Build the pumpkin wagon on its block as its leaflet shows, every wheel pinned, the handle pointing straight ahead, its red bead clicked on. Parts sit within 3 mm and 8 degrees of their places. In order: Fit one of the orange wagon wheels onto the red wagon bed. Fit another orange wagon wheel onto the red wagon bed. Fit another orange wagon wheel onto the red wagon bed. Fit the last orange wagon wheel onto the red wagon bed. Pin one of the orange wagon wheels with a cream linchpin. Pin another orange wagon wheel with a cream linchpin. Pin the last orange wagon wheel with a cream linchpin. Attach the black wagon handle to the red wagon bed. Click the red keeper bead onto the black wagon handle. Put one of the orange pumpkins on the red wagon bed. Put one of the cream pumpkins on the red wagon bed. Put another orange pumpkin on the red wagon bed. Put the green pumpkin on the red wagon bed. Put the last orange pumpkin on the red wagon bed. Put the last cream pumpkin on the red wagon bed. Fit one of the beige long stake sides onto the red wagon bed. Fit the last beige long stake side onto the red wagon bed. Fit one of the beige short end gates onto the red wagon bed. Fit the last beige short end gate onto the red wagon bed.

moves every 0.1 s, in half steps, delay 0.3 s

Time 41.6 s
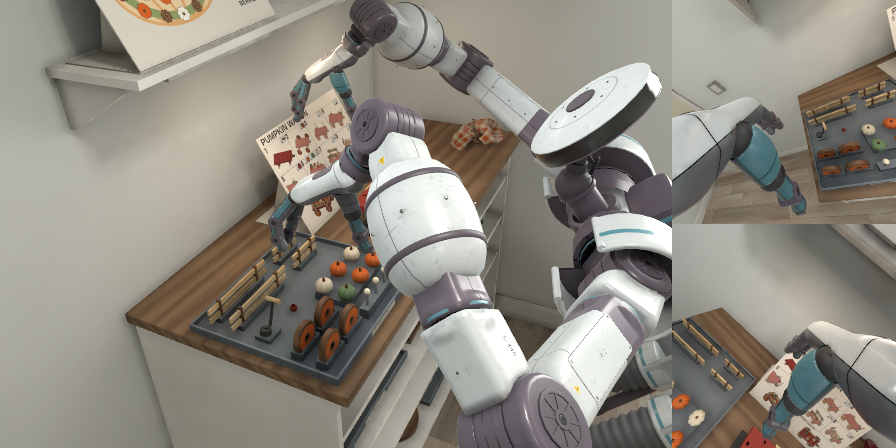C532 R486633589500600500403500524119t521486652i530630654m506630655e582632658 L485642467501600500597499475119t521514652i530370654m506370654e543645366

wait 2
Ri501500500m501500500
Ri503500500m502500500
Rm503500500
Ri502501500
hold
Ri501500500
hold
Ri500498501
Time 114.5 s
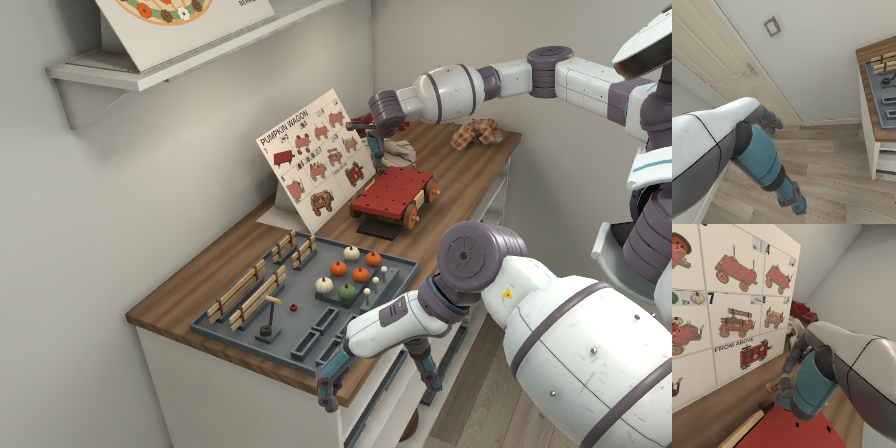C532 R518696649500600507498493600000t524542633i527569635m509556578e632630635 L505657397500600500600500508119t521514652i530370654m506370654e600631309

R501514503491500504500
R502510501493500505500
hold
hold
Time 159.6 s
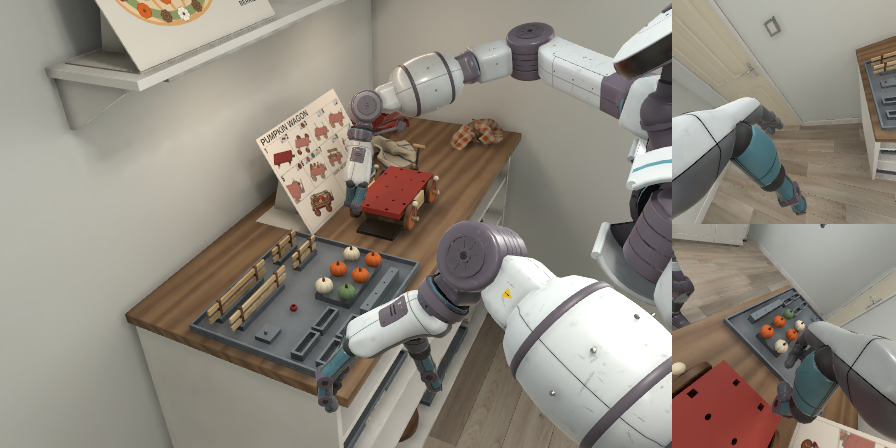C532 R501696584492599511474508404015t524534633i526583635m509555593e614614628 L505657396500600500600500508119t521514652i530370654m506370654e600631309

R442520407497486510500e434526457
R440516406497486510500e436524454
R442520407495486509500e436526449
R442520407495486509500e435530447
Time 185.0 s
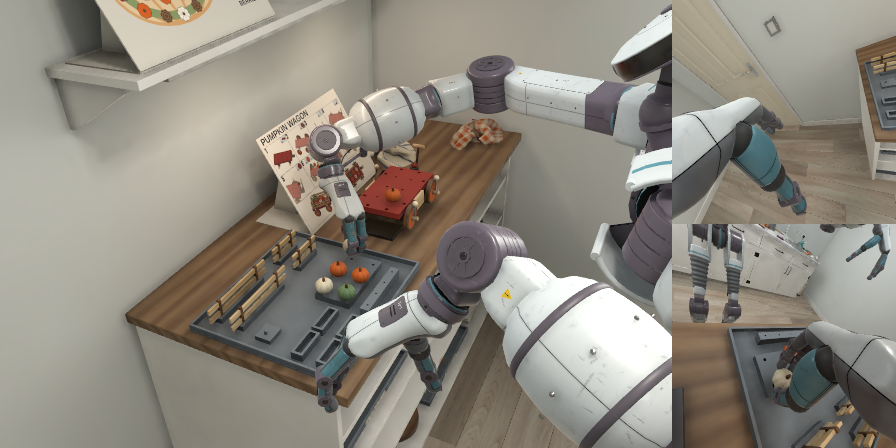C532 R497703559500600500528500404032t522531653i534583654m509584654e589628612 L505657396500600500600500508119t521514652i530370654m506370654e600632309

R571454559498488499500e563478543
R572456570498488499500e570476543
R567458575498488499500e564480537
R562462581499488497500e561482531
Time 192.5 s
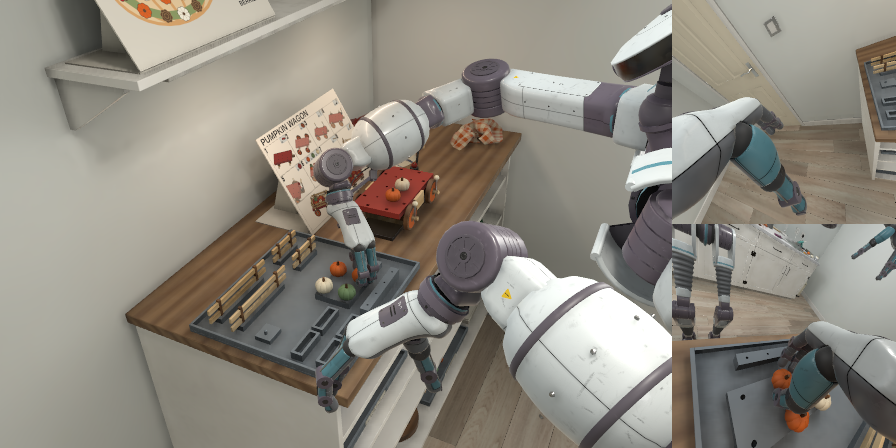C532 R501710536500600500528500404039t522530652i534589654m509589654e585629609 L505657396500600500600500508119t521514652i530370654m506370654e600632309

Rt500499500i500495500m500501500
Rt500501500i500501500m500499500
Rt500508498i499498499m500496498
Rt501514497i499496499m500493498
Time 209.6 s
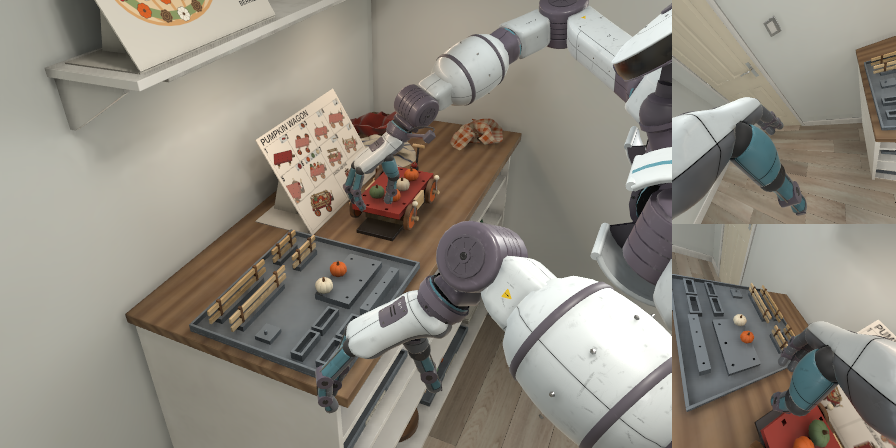C532 R512686577501600499401501484050t521523653i534593655m509593655e634595632 L505657397500600500600500508119t521514652i530370654m506370654e600631309

R486508466502540501500
R488512467503538499500
R483504467503538499500
R485510468501540498500e435496469
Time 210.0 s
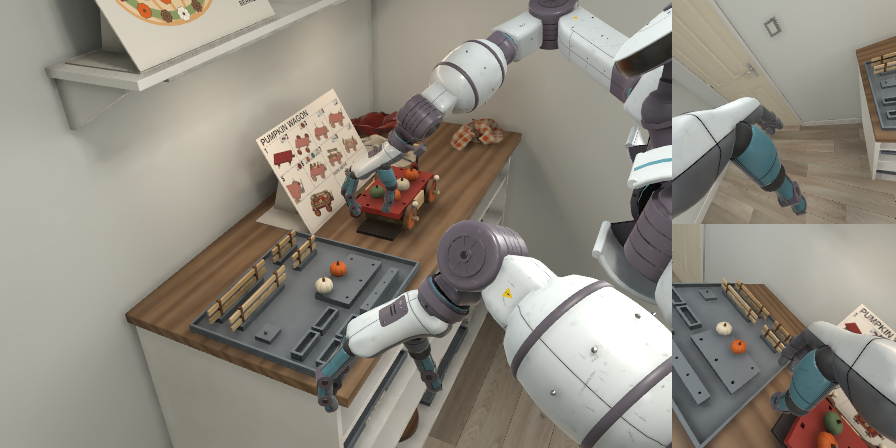C532 R510687570500600498401500513050t521523653i534593655m509593655e626594630 L505656396500600500600500508119t521514652i530370654m506370654e600631309

R483510467500540500500
R485510468501540498500
R485512468501540498500
R482510469503540499500e429500455
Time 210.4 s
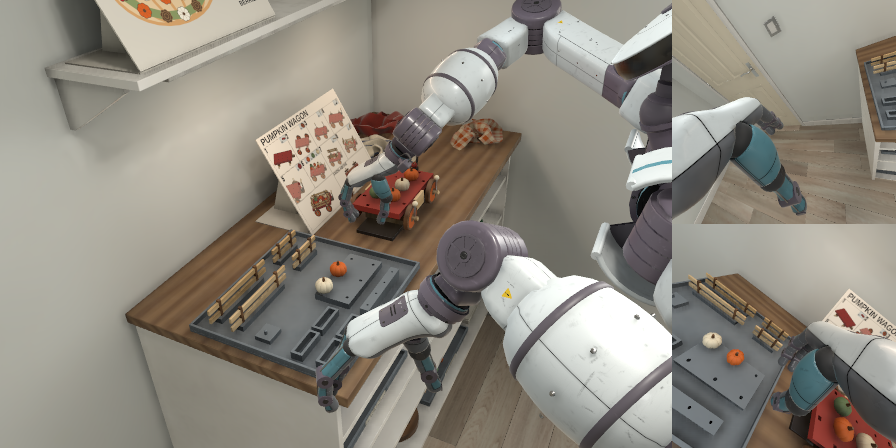C532 R507689563500600499408500540050t521523653i534593655m509593655e614595625 L505657397500600500600500508119t521514652i530370654m506370654e600632309

R480512469503538499500e432500454
R480512469501538498500e434504453
R481514470501540498500e435510451
R481512472501540498500
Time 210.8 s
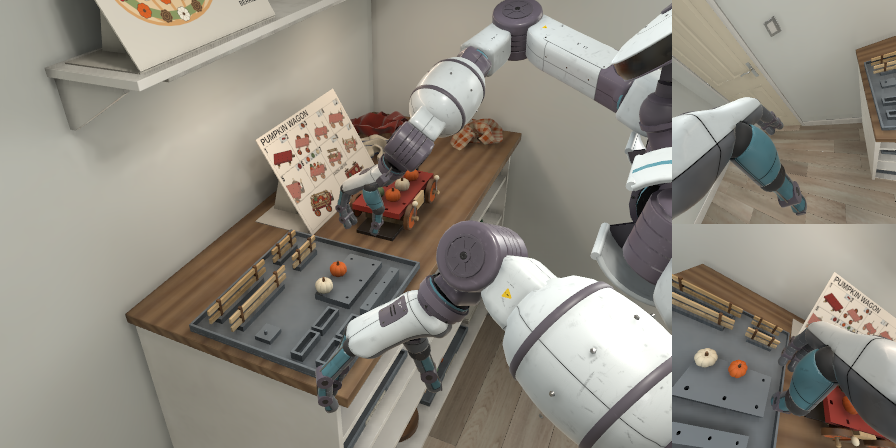C532 R503691556499600499424500565050t521523653i534593655m509593655e601596617 L505657397500600500600500508119t521514652i530370654m506370654e600631309

R478512473501540498500
R478514473501538498500
R474516471501536498500e444518447
R473520470501530498500
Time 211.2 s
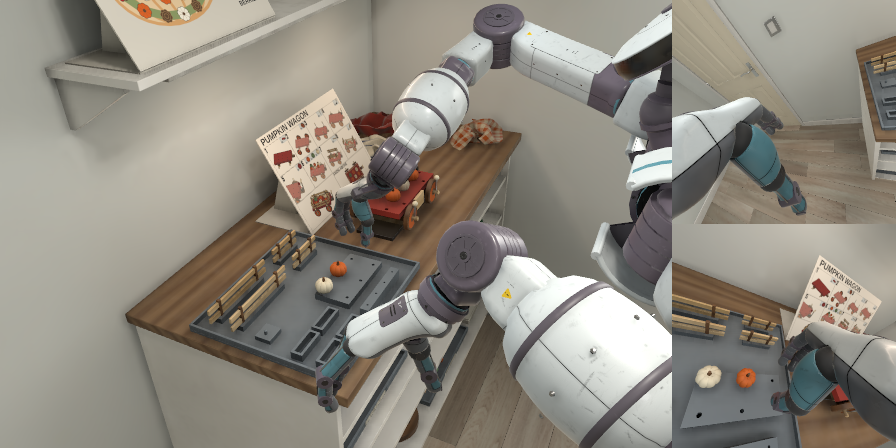C532 R499693551500600499445500584050t521523653i534593655m509593655e588598608 L505657396500600500600500508119t521514652i530370654m506370654e600631309

R472522475503518499500
R478524482502508501500
R487516491
R496506498500500500500
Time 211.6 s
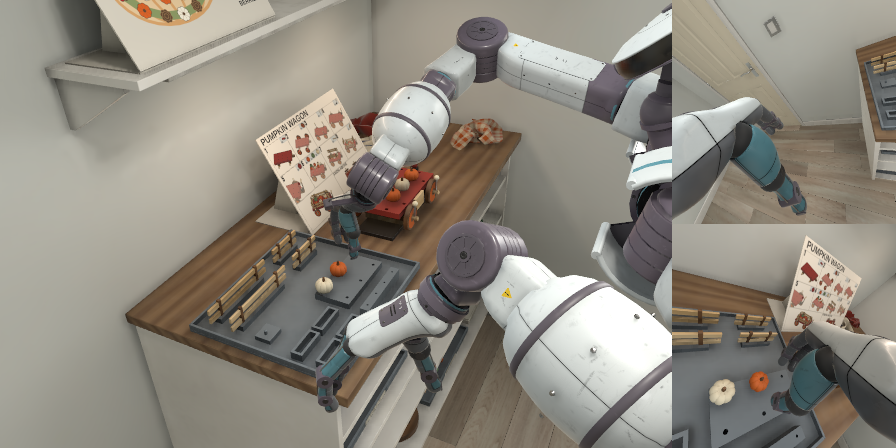C532 R494697545500600499469501595050t521523653i534593655m509593655e576602597 L505657396500600500600500508119t521514652i530370654m506370654e600631309

hold
hold
R495512502t500502500i500498500m500498500
R489526503t500504499m500498499
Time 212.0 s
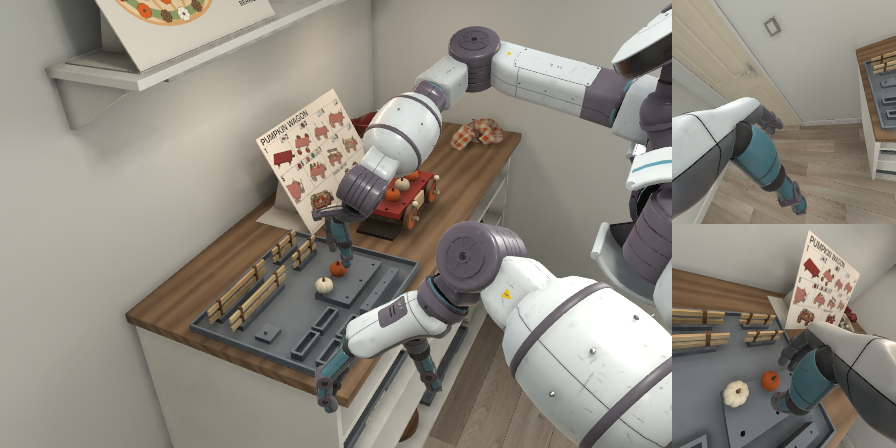C532 R491700542500600500472500596050t521523653i534593655m509593655e573606593 L505657397500600500600500508119t521514652i530370654m506370654e600631309

R487540504t500502500m500499500e492518494
R487544504t500501500i500498500m500498500
R492538503t500503500i500495500m500495500
R497528501t500504500i500494500m500495500
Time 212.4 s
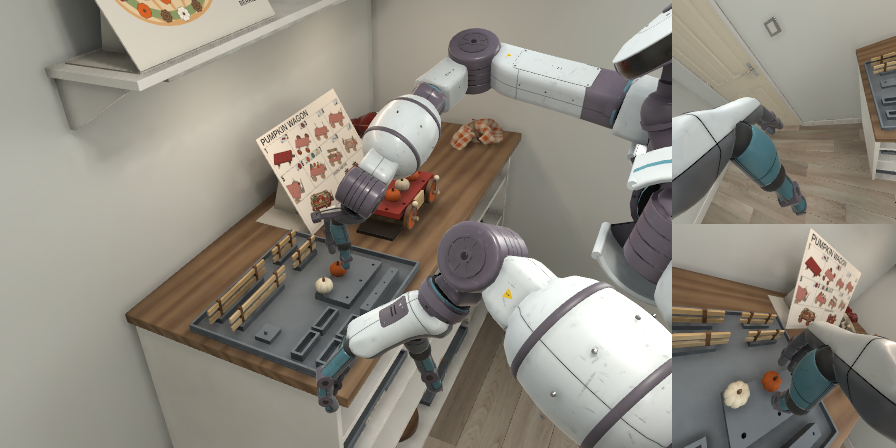C532 R490703543501600500472500596047t521525653i534591655m509592655e572607593 L505657396500600500600500508119t521514652i530370654m506370654e600631309

R501516498t500504500i500494500m500495500
Rt500503500i500494500m500495500
Rt500503500i500499500m500495500
Ri499498499m500499499
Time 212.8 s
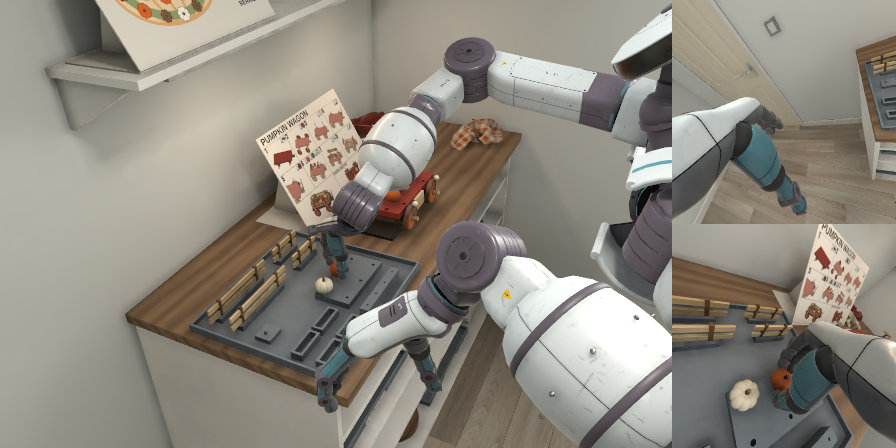C532 R488710543501600500472500596039t521528653i534587655m509587654e570612592 L505657396500600500600500508119t521514652i530370654m506370654e600631309

R500500500500498500500t501509498i499495498m500497498
Rt501512497i499493498m499495498
hold
Rt501512498i499493499m500494499
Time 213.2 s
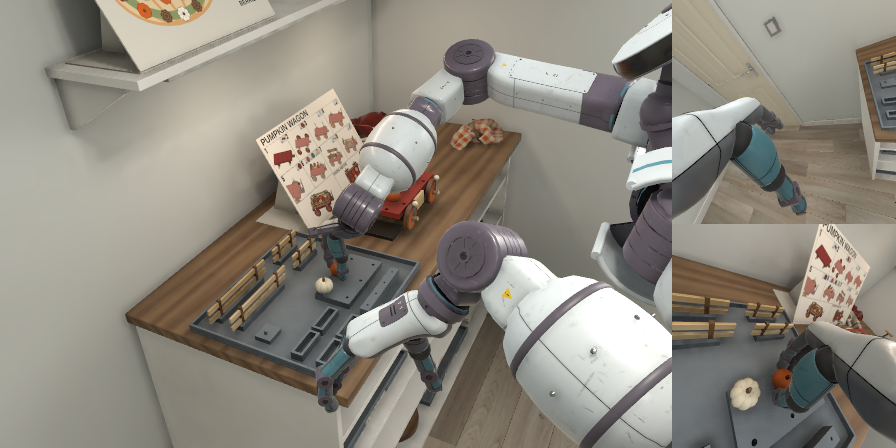C532 R488711543500600500472500596035t521529653i534584655m509584655e570612592 L505657397500600500600500508119t521514652i530370654m506370654e600631309

R500496500
R500482500m500494498
R500464500t501513497
R502446505i499493498e512464508
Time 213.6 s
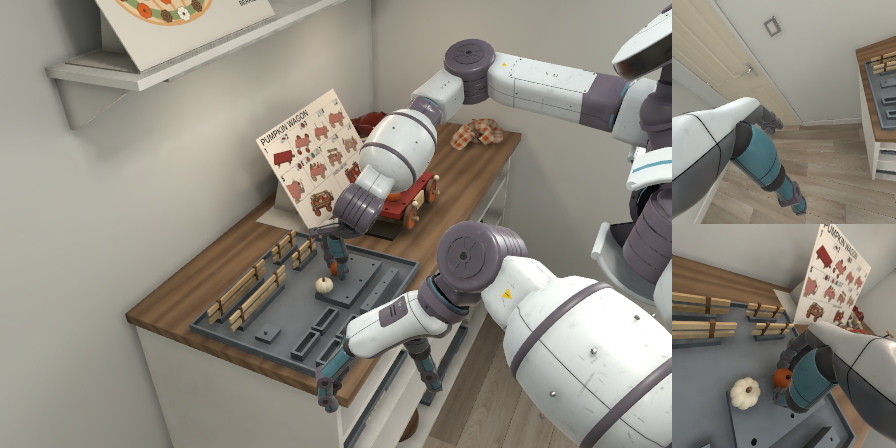C532 R488711543501600500471500596032t522531653i534583654m509584654e570612592 L505657396500600500600500508119t521514652i530370654m506370654e600631309

R507438513500502500500t501514497e518456514
R514434534500504500500e529456526
R525440557500506500500m500494498e543462542
R532444577500508500500t501515497i499492498m500493498e556464553
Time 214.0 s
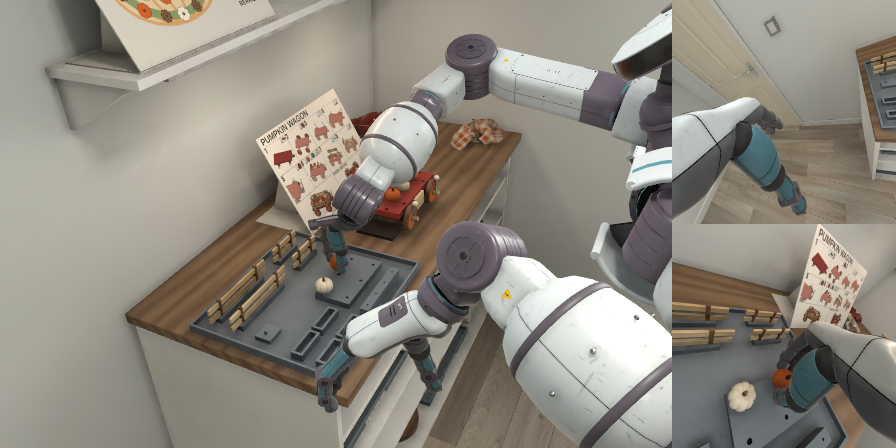C532 R488705543500600500471500596032t522531653i534583655m509583654e571608593 L505657396500600500600500508119t521514652i530370654m506370654e600631309

R539454590501510498500t501516496e561470556
R542460593501510498500t501517496i499491498e566472556
R544468594499510497500e568478555
R543468596498510499500m500492497e571482554
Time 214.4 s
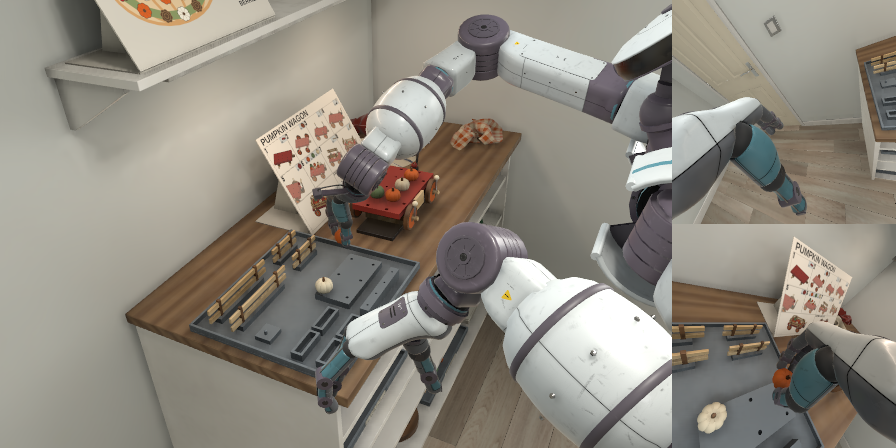C532 R493692554500600500475500597032t521531653i534582655m509583654e580600601 L505657396500600500600500508119t521514652i530370654m506370654e600632309

R542470598500510500500e571486550
R544478599501510498500e570492547
R544480599501510498500e570492543
R544482599501510498500e573494542
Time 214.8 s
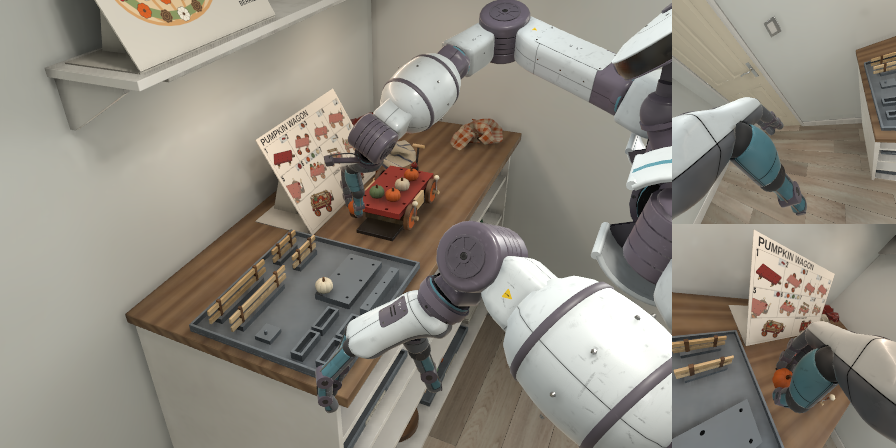C532 R502684574500600500482501598032t521531653i534582655m509583654e595595612 L505657396500600500600500508119t521514652i530370654m506370654e600631309

R546488600501510498500e570500538
R546488600502510501500e570496534
R545500597500510500500e565506531
R540508588500508500500e556512526
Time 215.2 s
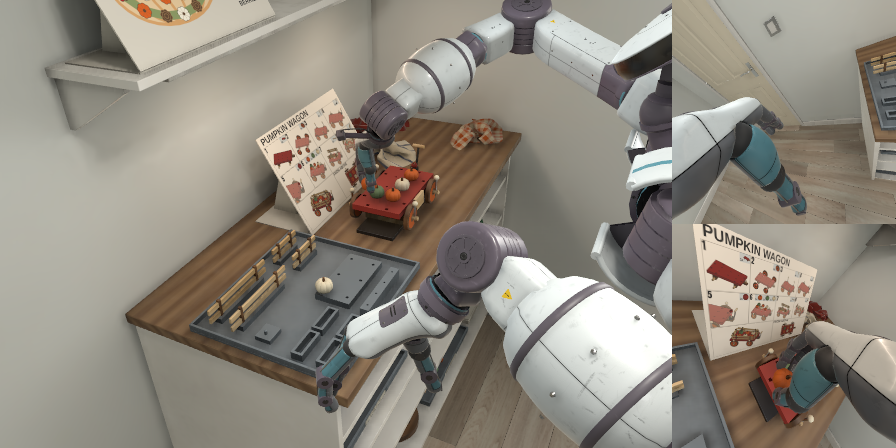C532 R511680594501600499489501599032t521531653i534582655m509583654e610594622 L505657396500600500600500507119t521514652i530370654m506370654e600632309

R535520576501506498500e545514521
R523534552503504499500
R514546530
R503544511
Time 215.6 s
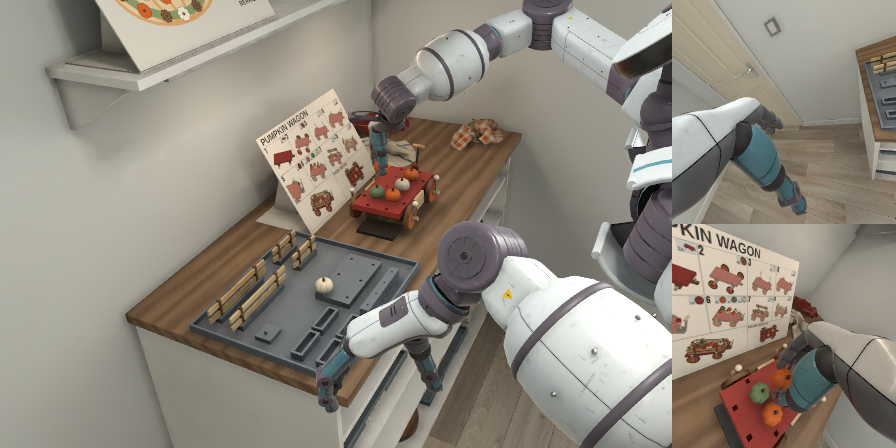C532 R520679614501600499496501600032t521531653i534582655m509583654e624595629 L505657396500600500600500508119t521514652i530370654m506370654e600631309

R500538504
R500522500
R500508500
hold
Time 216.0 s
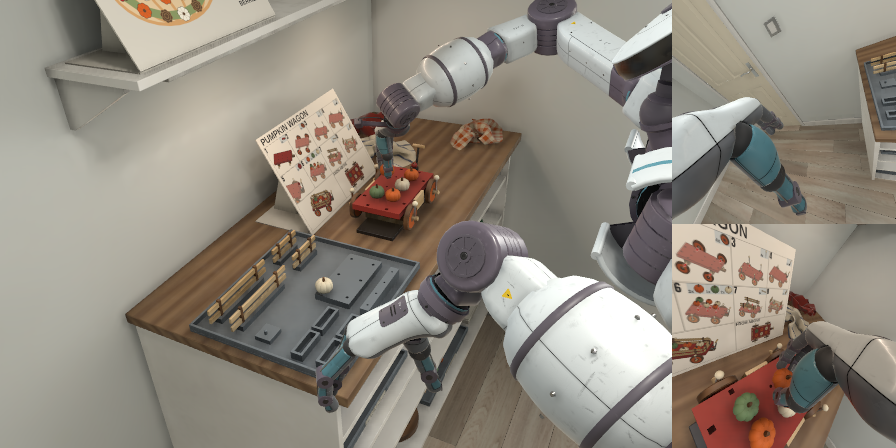C532 R524687622501600500498500600032t521531653i534582655m509583654e628599631 L505657397500600500600500508119t521514652i530370654m506370654e600632309

hold
R499508502496500498500
R497516505494500495500e488502496
R497516505
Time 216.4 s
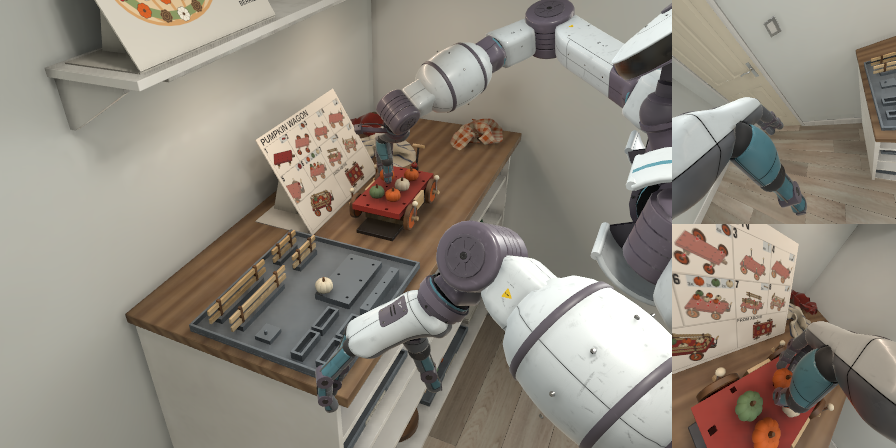C532 R523690622501600500498500600032t521531653i534582655m509583654e627601631 L505657396500600500600500508119t521514652i530370654m506370654e600631309

R497510501497500496500
R500508500
R501508498500500500500
hold
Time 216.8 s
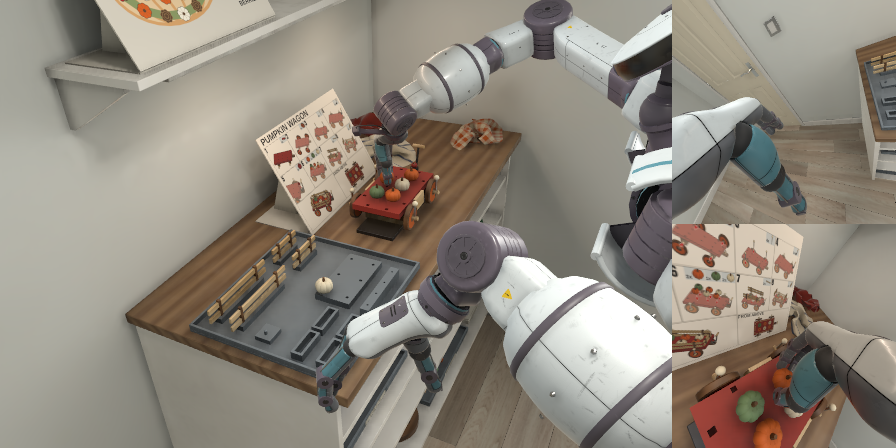C532 R523693623504600498498503600032t521531653i534582655m509583654e626601631 L505657397500600500600500508119t521514652i530370654m506370654e600632309

hold
hold
R500508500t501508498i499496499m500496499
R500512500t501500500i500499500m500499500
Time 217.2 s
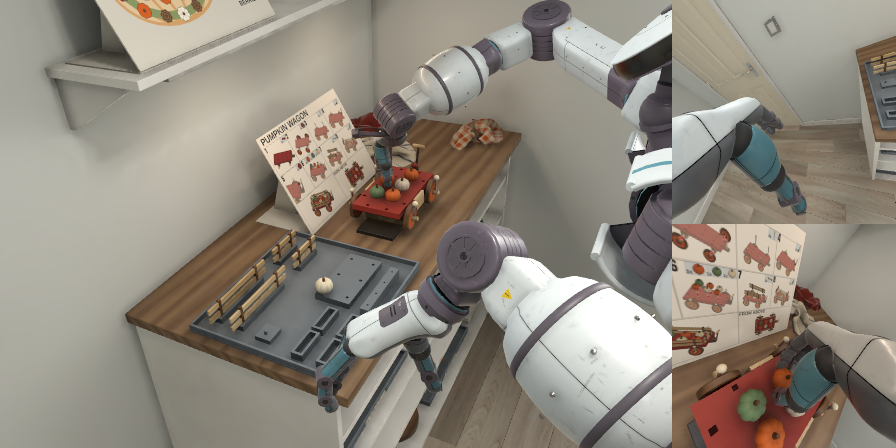C532 R523694623504600497498503600032t521531653i534582655m509583654e625602631 L505657396500600500600500508119t521514652i530370654m506370654e600632309

R500510500t500499500i500501500m500501500
hold
Rt499500500i500501500m500501500
R500500500i500501500m500501500
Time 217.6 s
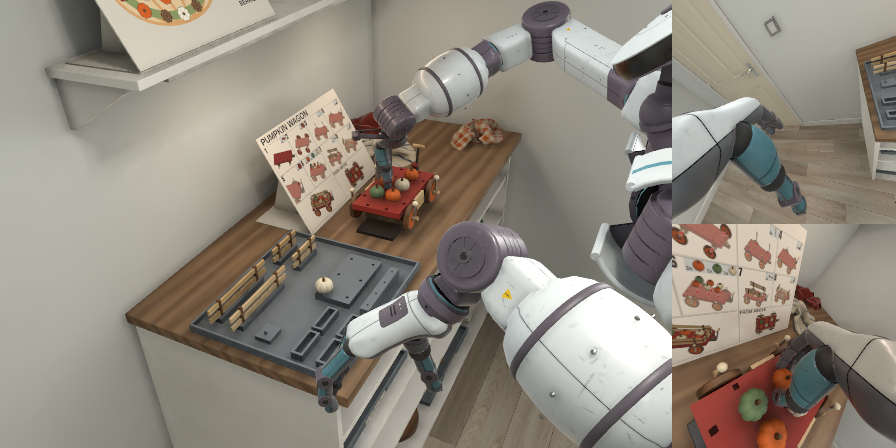C532 R523696623504600497498503600034t522529653i534583655m509584655e625603631 L505657396500600500600500508119t521514652i530370654m506370654e600632309

Rt500496500i500506500m500506500
R500498500t500493500i500509500m500508500
R500482500t500495500i500507500m500506500
R498464499t500501500i500501500m499500500
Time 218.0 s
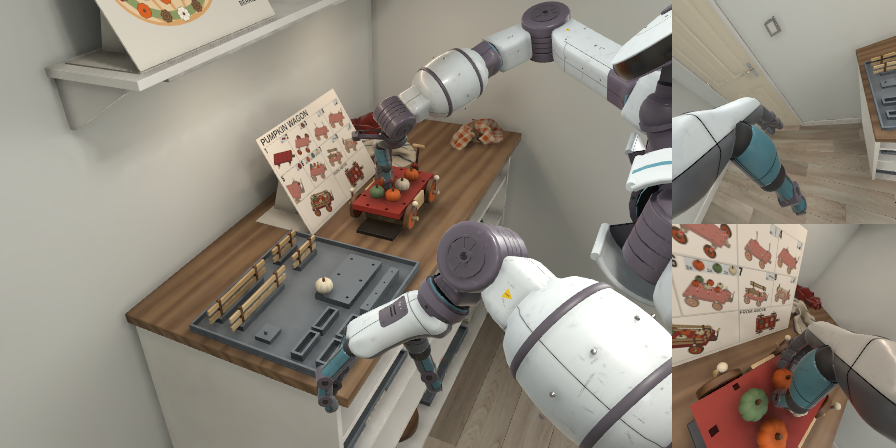C532 R523696623504600497498503600037t521528653i534585655m509586655e625603631 L505657396500600500600500508119t521514652i530370654m506370654e600632309

R496446491t501499500i499501500m500501500e504474497
R491442478500498500500t501499500e497468492
R479450453500494500500e480468486
R470468431500490500500e466482483
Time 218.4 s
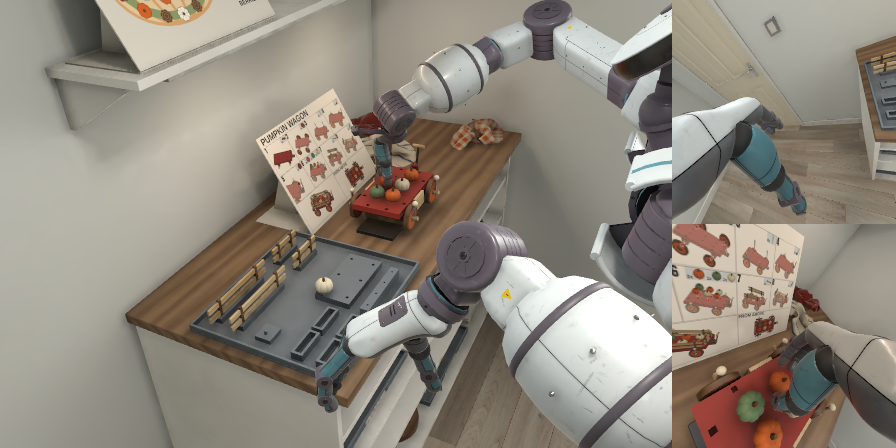C532 R523691623504600497498503600047t521524653i534592655m509592655e626601631 L505657397500600500600500508119t521514652i530370654m506370654e600632309

R461486413502486501500e451490477
R457498404502482501500e440494472
R455506399500482500500e436492467
R455512399499482502500e436500467
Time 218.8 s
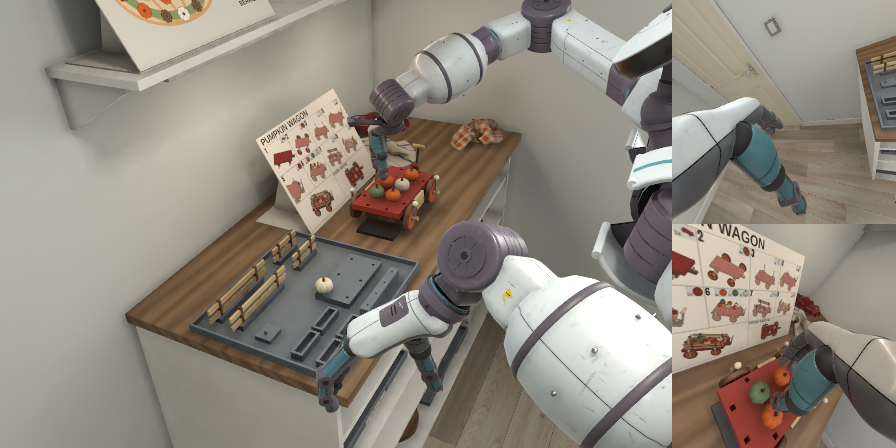C532 R519682612504600498493503600050t522523653i533593655m509593655e622596629 L505657396500600500600500508119t521514652i530370654m506370654e600631309

R458520398499482502500e433504464
R457520399499482502500e434506462
R457522399499484502500e435512460
R456522401501484503500e436512458
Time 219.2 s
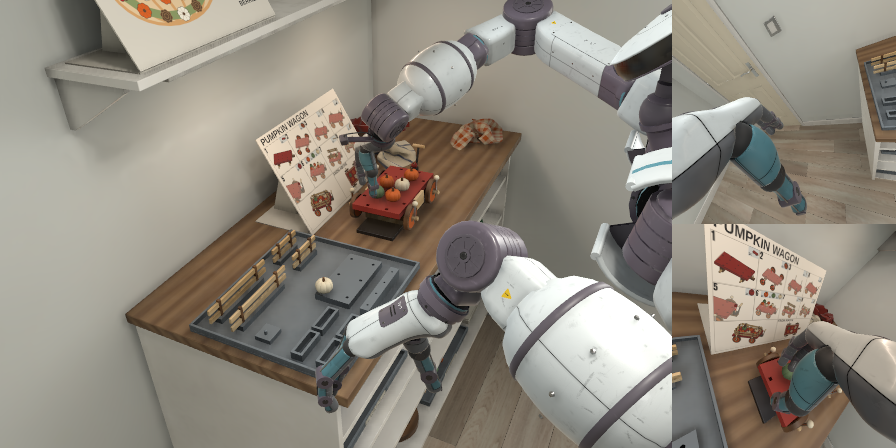C532 R509684591503600499480502598050t522523653i533593655m509593655e609595622 L505657396500600500600500508119t521514652i530370654m506370654e600632309

R457522399501482503500e436510454
R457524399499482502500e437514452
R457522399499482502500e437514448
R457524399499482502500e440516447
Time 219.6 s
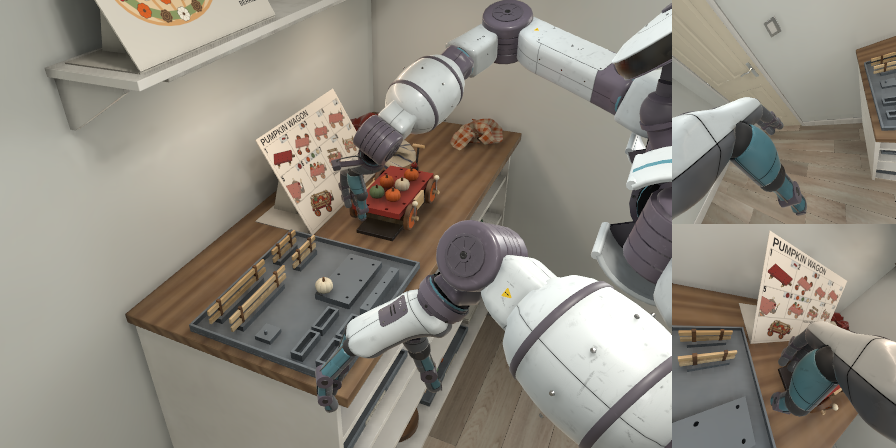C532 R500688570502600500468501595050t522523653i533593655m509593655e595596613 L505657397500600500600500508119t521514652i530370654m506370654e600631309

R457522399500482504500e441516443
R458524402501484503500e444518442
R462524411499488502500e447522441
R466522422499492502500e457518449
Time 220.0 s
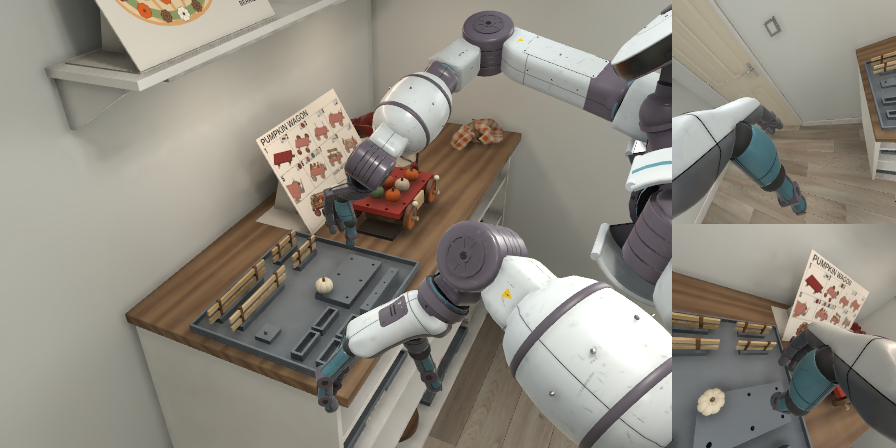C532 R491693549502600500456501590050t522523653i533593655m509593655e581599602 L505657396500600500600500508119t521514652i530370654m506370654e600632309

R475520444499494502500e468518461
R485520463e478516473
R495512484
hold
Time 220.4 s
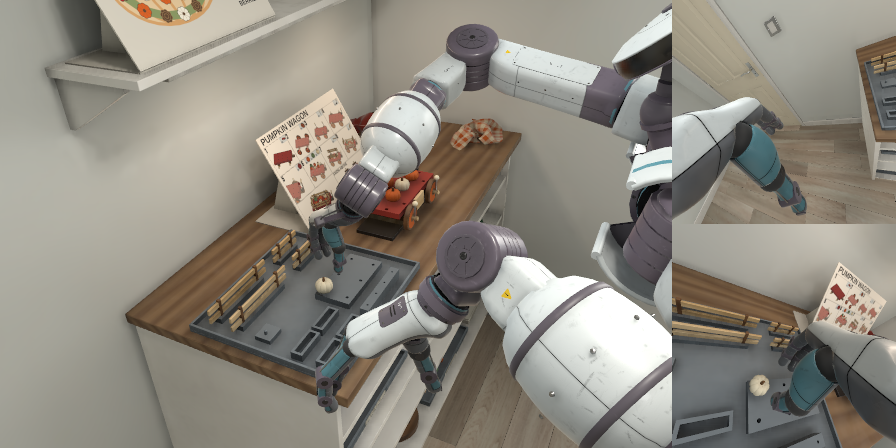C532 R483698531501600500449500586050t522523653i533593655m509593655e570603590 L505657396500600500600500508119t521514652i530370654m506370654e600631309

hold
hold
R496512500t500502500i500498500m500498500
R488528501t500504500
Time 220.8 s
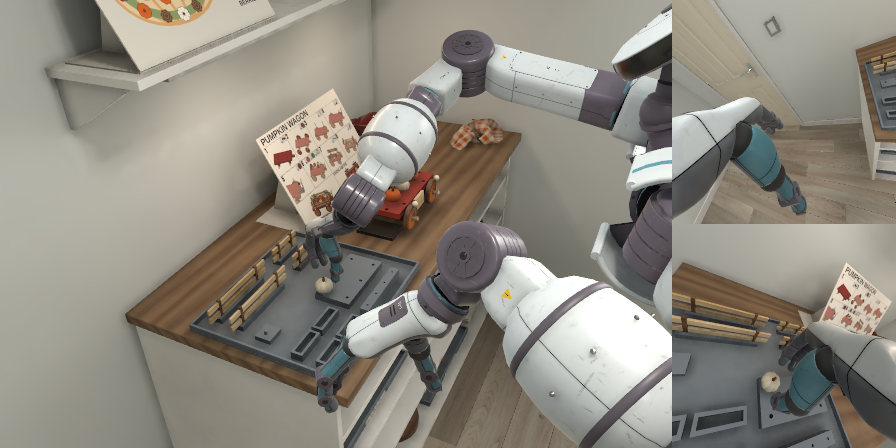C532 R482700528500600500448500585050t522523653i533593655m509593655e567605586 L505657397500600500600500508119t521514652i530370654m506370654e600631309

R488542501t500501500
R488544501499502502500t500503500i500498500m500498500e491524491
R493538501t500509499i500495499m500495499
R498528499t499502500i500497500m500497500
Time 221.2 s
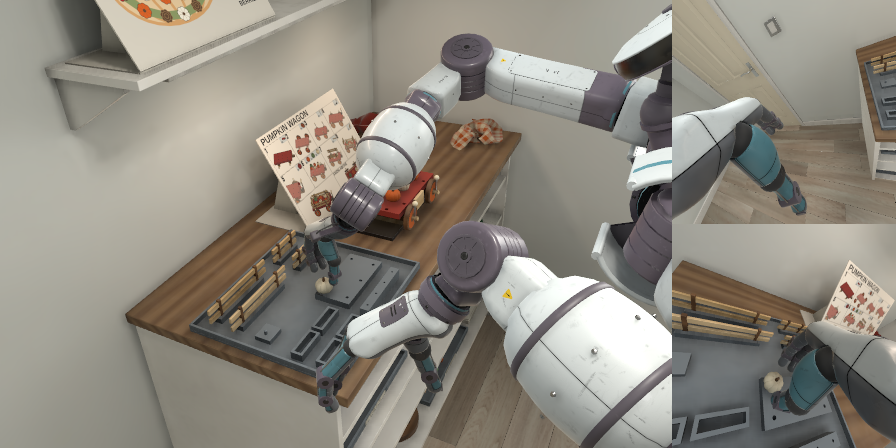C532 R481704528500600500448500585046t522525653i533591655m509592655e566607585 L505657396500600500600500508119t521514652i530370654m506370654e600631309

R503518499t499503500i500495500m500495500
Rt500502500m500496500
Rt500503500i500495500m500495500
Ri500498500m500499500
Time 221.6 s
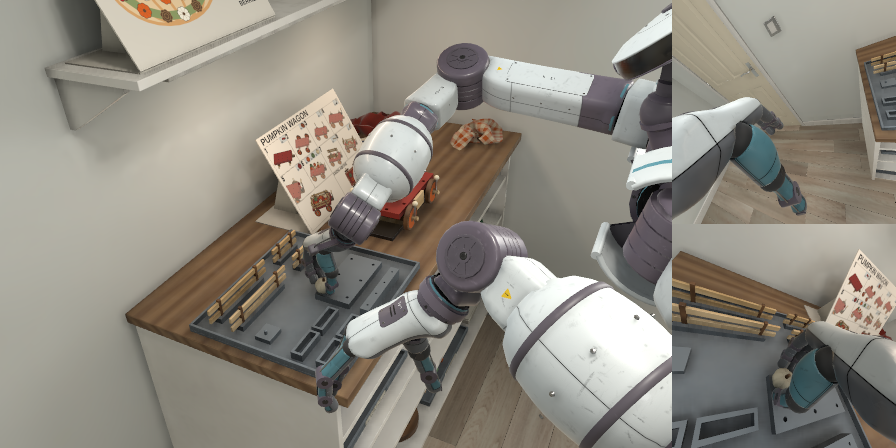C532 R480711528500600499449500586038t522530653i533587655m509588654e565612584 L505657396500600500600500508119t521514652i530370654m506370654e600631309

Rt501510498i500496499m499496498
Rt502517496i499493498m499493497
Rt502517496
Rt501517496i499491498m500491498
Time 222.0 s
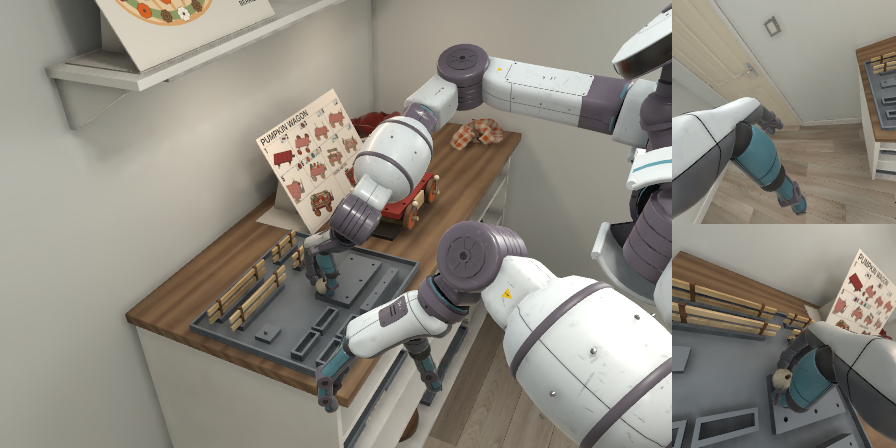C532 R480711528500600500449500586035t521529653i533585655m509585655e565613584 L505657396500600500600500508119t521514652i530370654m506370654e600631309

hold
hold
R500496500m500492497
R500482500
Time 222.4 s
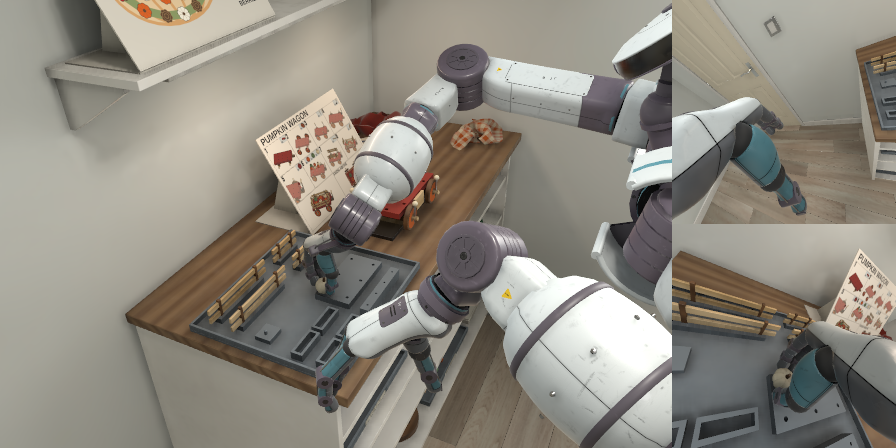C532 R480711528500600500449500586033t521531653i534584655m509584654e565613584 L505657396500600500600500508119t521514652i530370654m506370654e600631309

R499462502
R503444508e511464510
R509436518e518458518
R519438541500502500500e530458533
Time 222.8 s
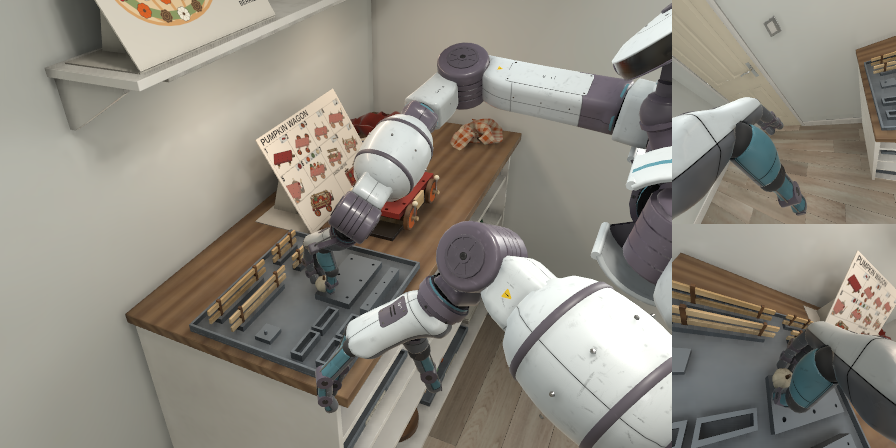C532 R480709528499600500449500586032t521531653i534584655m509584654e565612584 L505657396500600500600500508119t521514652i530370654m506370654e600631309

R532444566500508500500e543464549
R541454586501512498500e556466562
R545462597499514497500e561472565
R547468602498516499500e566476565
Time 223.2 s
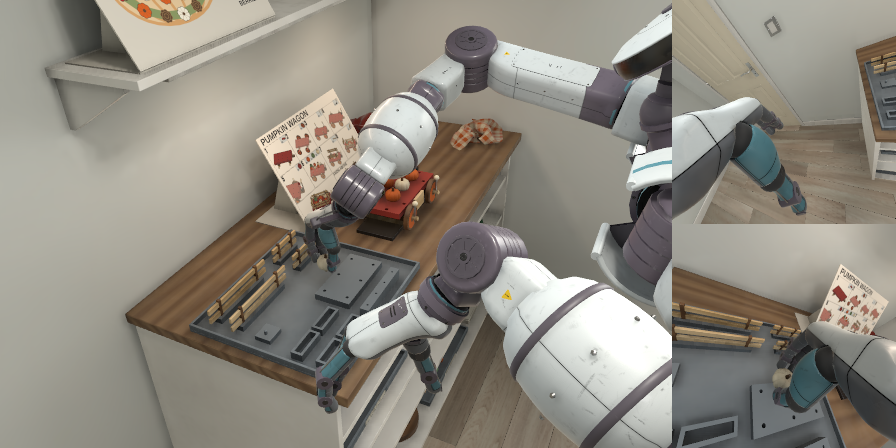C532 R482696534499600500450499586032t521531653i534584655m509584654e569604589 L505657396500600500600500508119t521514652i530370654m506370654e600631309

R547470601500516500500e566480560
R549474601501516498500e566482556
R549478601501516498500e570486556
R548478603501516498500e571490554
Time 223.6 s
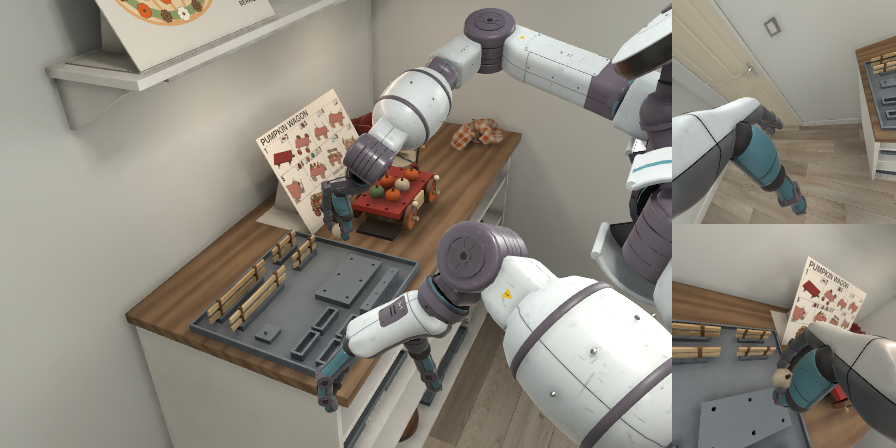C532 R492688554499600499459500591032t521531653i534584655m509584654e582598602 L505657397500600500600500507119t521514652i530370654m506370654e600631309

R548478603501516498500e572488548
R550484604501516498500e573492546
R548484603500516500500e573492542
R548484603500516500500e574496540
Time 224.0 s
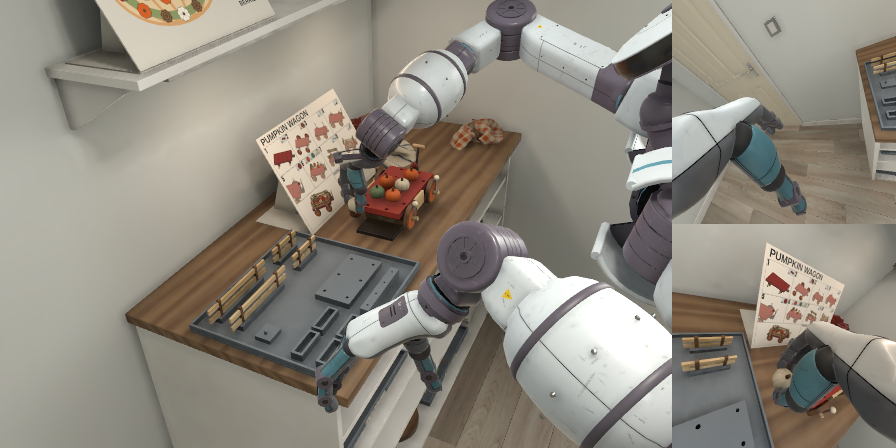C532 R502683575499600500470500595032t521531653i534584655m509584654e597595614 L505657396500600500600500508119t521514652i530370654m506370654e600631309

R550488604501516498500e569502535
R549488606501518498500e570504534
R550496604500518500500e571508532
R548496603500516500500e571502527
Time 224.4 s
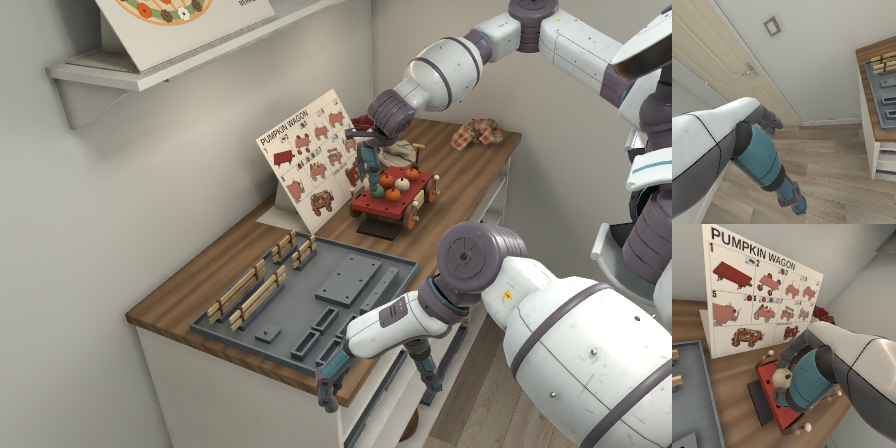C532 R512680597499600499481501598032t521531653i534584655m509584654e613594624 L505657396500600500600500508119t521514652i530370654m506370654e600632309

R548502603501514498500e566508525
R547510598503512499500e559512521
R540516588502510501500e554514518
R532536561e536520514
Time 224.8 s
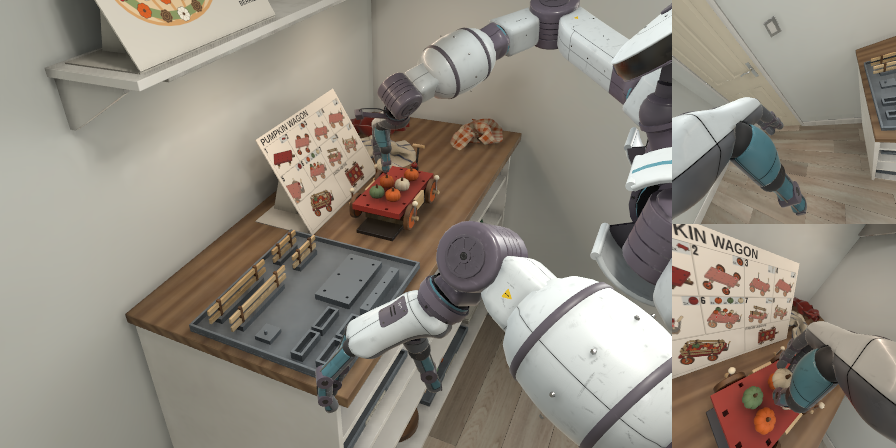C532 R523679619499600499493501600032t521531653i534584655m509584654e628594630 L505657397500600500600500507119t521514652i530370654m506370654e600632309

R518544539
R507546517
R502540505
R498522499
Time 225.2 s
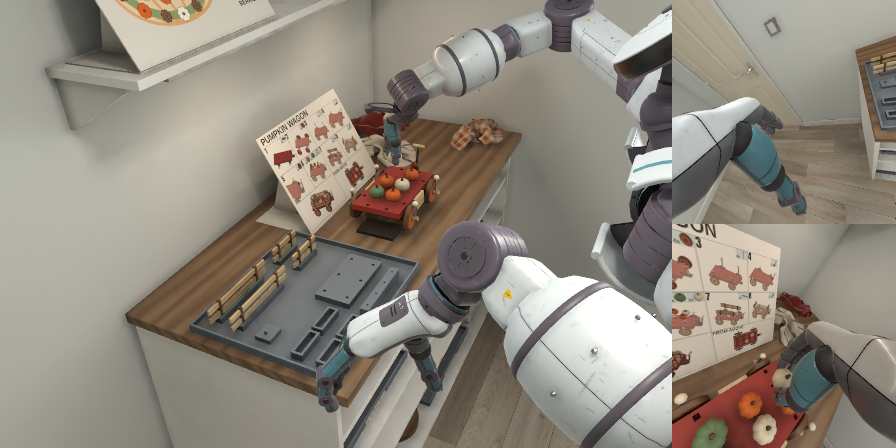C532 R530684635499600499499501600032t521531653i534584655m509584654e639598634 L505657397500600500600500508119t521514652i530370654m506370654e600632309

R501508498
hold
hold
R499504502501502498500
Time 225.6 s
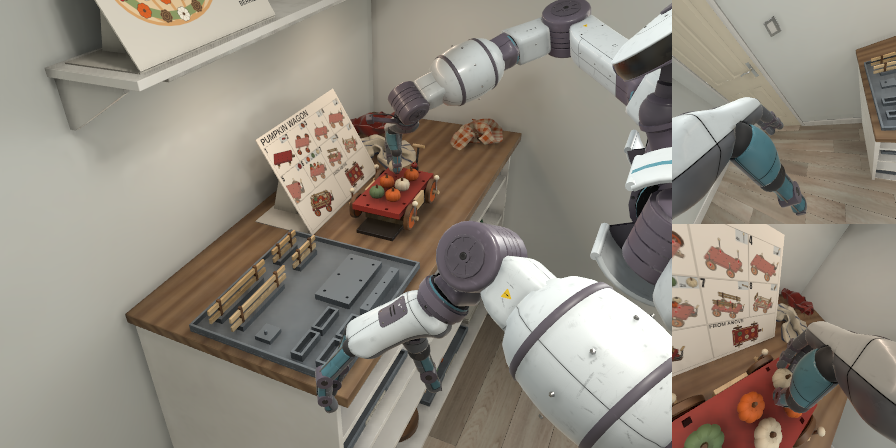C532 R531691636499600500499500600032t521531653i534584655m509584654e639602635 L505657397500600500600500508119t521514652i530370654m506370654e600632309

R501510503502502496500
R499514502502500496500
R500512500
R500508500
